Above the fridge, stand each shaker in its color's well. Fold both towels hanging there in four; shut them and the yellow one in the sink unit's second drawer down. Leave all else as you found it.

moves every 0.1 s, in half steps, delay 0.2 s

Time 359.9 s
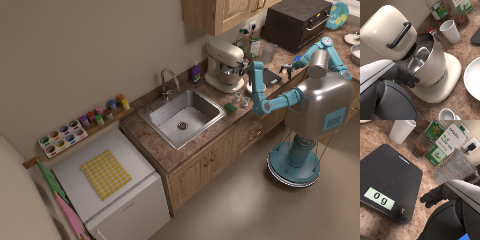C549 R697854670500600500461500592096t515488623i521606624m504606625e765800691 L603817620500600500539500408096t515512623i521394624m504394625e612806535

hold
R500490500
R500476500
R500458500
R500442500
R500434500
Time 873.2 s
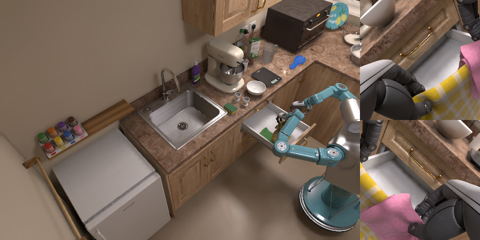C549 R703888594497600492430503572004t516539623i522558625m505558624e784855617 L673888570508600501556496417002t518458623i522442625m504440624e641856490

R501474487499502497500 L501472484
R503472485 L501472484
R501474487 L501474487
R501474487e493478496 L501474487
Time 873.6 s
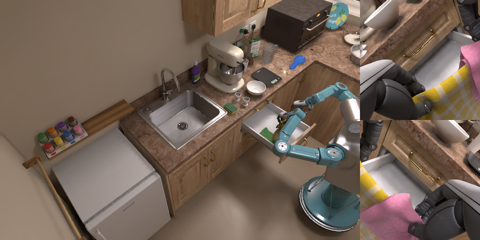C549 R703883592497600492431504572004t516539623i522558625m505558624e782852616 L673883567508600501556496417002t518458623i522442625m504440624e641853489

R501476487 L501476487
R500478488 L500478488498500499500
R500484493 L500484493
R500490496 L500490496
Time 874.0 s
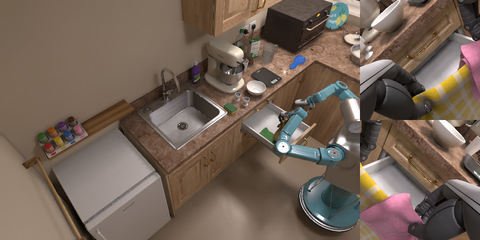C549 R704878589498600492431504572004t516539623i522558625m505558624e781848615 L673878564508600501556496418002t518458623i522442625m504440624e640850487

hold
R501498498 L501498498
hold
hold
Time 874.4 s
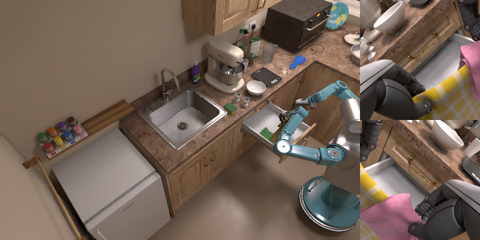C549 R704875588498600492431504572004t516539623i522558625m505558624e780846615 L673876563509600500556495418002t518458623i522442625m504440624e640849487

hold
hold
hold
hold
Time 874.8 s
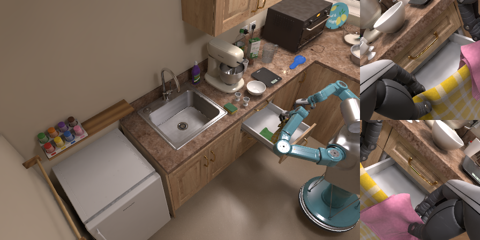C549 R704875588498600492431504572004t516539623i522558625m505558624e780846615 L673876563509600500556495418002t518458623i522442625m504440624e640849487

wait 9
R501504506 L501504506
R503510509 L503508509
R506516516 L506516516
R506520520 L507520519
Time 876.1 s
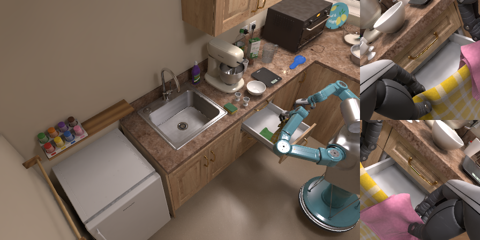C549 R704876588498600492431504572004t516539623i522558625m505558624e780847615 L673876563509600500556495417002t518458623i522442625m504440624e640849487

R506522523 L508522522502500501500
R508524522499500502500 L506524523
R506524523 L505524522
R502524523 L502524523
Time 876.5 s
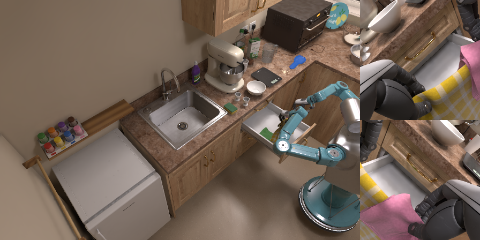C549 R705880592498600492431504572004t516539623i522558625m505558624e783850616 L675880567508600501556496417002t517458623i522442625m504440624e641851491

R500524522 L499522523
R498524522 L499524523
R499524523 L500524522
R499524523 L498524522
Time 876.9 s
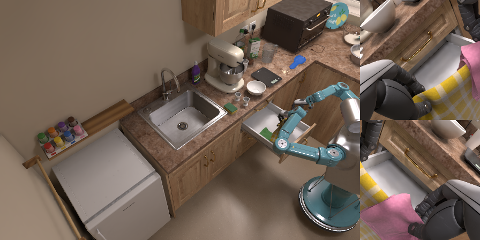C549 R706885597497600491431504572004t516539623i522558625m505558624e787853618 L675885572508600501556496417002t517458623i522442625m504440624e642854494

R499520521 L497520519
R498518518 L498518518e503502509
R499514513 L500514512
R499508509 L499508509
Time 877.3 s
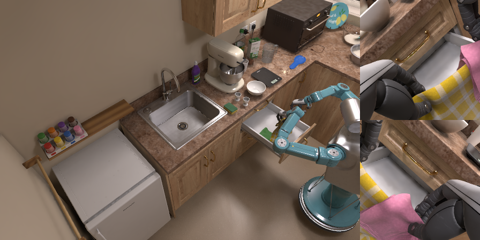C549 R705890601497600491431504572004t516539623i522558625m505558624e789856618 L675890577508600501556496417002t518458623i522442625m504440624e643857497

hold
R500502500
hold
R500500500
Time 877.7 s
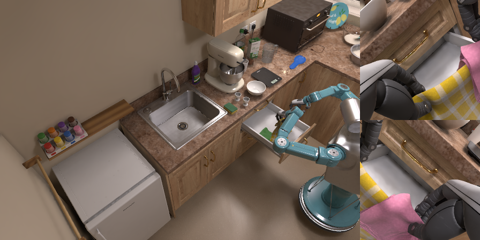C549 R705892603497600491431504572004t516539623i522558625m505558624e790858619 L675892579508600501556496417002t517458623i522442625m504440624e644857498

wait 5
R499496497 L499496497
R500490493 L500492493
R500484488 L499486487
R499480487e492482497 L498480484
